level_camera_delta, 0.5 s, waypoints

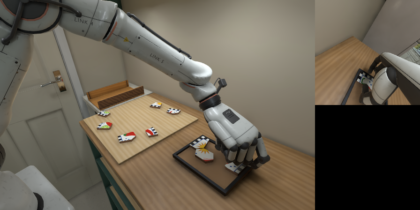R 202 422 420, 5 100 1, 59 -2 -81, 27, tips 24 33 156, 24 100 157, 9 63 92, -14 59 81, -31 58 74. Base. Camera 455, -5 44 90, 99 11 0

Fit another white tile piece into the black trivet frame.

R416472660499484501505t499497502i499503502m500499513r500498512l501498509 B500500500
